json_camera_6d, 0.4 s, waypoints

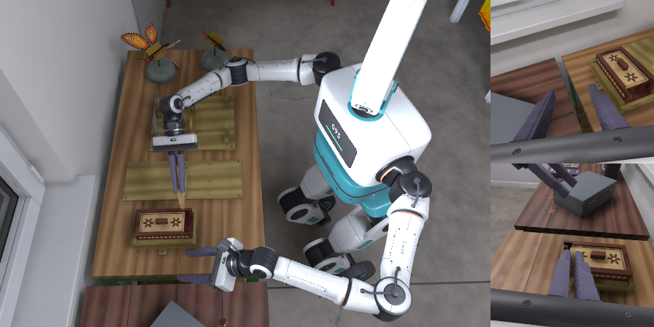R -203 79 1315, 8 100 4, -100 8 5, 8. L -161 283 1179, -80 17 57, 21 -82 53, 60. Base. Camera 1317, 2 -54 -84
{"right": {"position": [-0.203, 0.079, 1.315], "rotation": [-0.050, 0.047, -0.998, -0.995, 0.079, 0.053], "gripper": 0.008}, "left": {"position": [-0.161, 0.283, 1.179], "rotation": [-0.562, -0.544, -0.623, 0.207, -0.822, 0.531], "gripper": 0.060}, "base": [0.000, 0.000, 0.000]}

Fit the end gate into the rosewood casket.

{"right": {"position": [-0.196, 0.137, 1.291], "rotation": [-0.098, 0.048, -0.994, -0.989, 0.106, 0.103], "gripper": 0.000}, "left": {"position": [-0.161, 0.283, 1.179], "rotation": [-0.563, -0.544, -0.623, 0.207, -0.822, 0.531], "gripper": 0.060}, "base": [0.000, 0.000, 0.000]}
